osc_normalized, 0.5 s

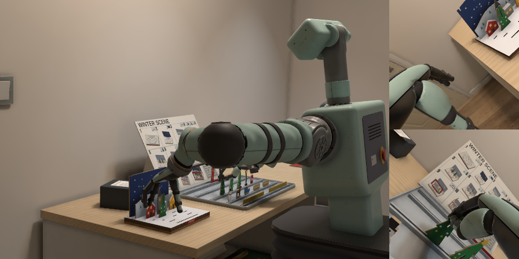R 530 -289 64, 42 -1 -91, 91 -2 42, 0, tips 16 54 94, 19 63 107, 3 62 106. L 403 310 124, -1 0 -100, -100 0 1, 81, tips 13 10 103, 18 -89 104, 3 -90 105. Base. Camera -370 1470 508, 51 -85 -13, -86 -51 4

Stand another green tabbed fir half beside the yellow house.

[-0.002, 0.027, 0.208, 0.000, 0.000, 0.000, 1.00, 0.000, 0.000, 0.000, 0.000, 0.000, 0.000, 0.000, 0.000, 0.000, 0.000, 0.000, 0.000, 0.000, 0.000, 0.000, -1.00, 0.000, 0.000, 0.000, 0.000, 0.000, 0.000, 0.000, 0.000, 0.000, 0.000, 0.000, 0.000]
